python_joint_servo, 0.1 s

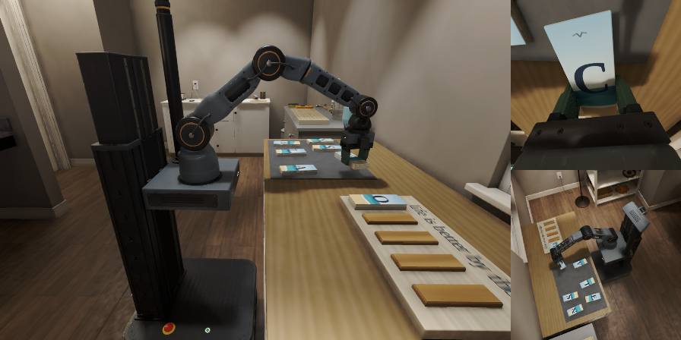R joints -4 43 76 2 61 80, 610 46 885, 0 3 -100, 97 23 1, 55. Torso joints 435. Base. Camera 298 -788 1183, -5 92 -38, 100 5 -1
arm.servo_j([-0.072, 0.751, 1.321, 0.038, 1.070, 1.391])
arm.gripper.move(0.055)
torso.move(0.435)
base.move(0.000, 0.000, 0.000)

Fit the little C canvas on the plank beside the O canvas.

arm.servo_j([-0.017, 0.737, 1.342, 0.038, 1.059, 1.510])
arm.gripper.move(0.045)
